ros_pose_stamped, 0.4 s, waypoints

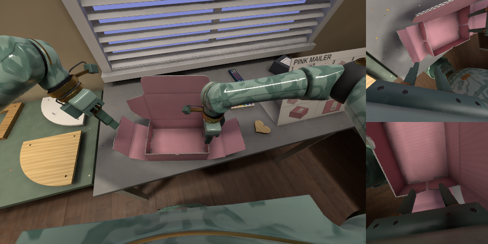R 404 -129 86, 1 0 -100, 100 -7 1, 59. L 404 193 217, -13 -35 -93, -59 -73 35, 40. Base. Head -6 56. Camera 150 -7 563, 56 -6 -83, -11 -99 0
right_pose: {position: {x: 0.4042, y: -0.1294, z: 0.0860}, orientation: {x: 0.733, y: 0.681, z: 0.002, w: 0.002}}
right_gripper: {position: 0.0588}
left_pose: {position: {x: 0.4041, y: 0.1926, z: 0.2169}, orientation: {x: 0.929, y: -0.319, z: -0.004, w: 0.189}}
left_gripper: {position: 0.0398}
base: {forward: 0.0000, left: 0.0000, turn_left: 0.000}
head: {pan: -0.106, tilt: 0.978}

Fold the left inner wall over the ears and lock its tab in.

right_pose: {position: {x: 0.4045, y: -0.1304, z: 0.0766}, orientation: {x: 0.732, y: 0.681, z: 0.002, w: 0.002}}
right_gripper: {position: 0.0591}
left_pose: {position: {x: 0.4301, y: 0.2520, z: 0.1362}, orientation: {x: 0.959, y: -0.135, z: -0.009, w: 0.247}}
left_gripper: {position: 0.0428}
base: {forward: 0.0000, left: -0.0001, turn_left: 0.000}
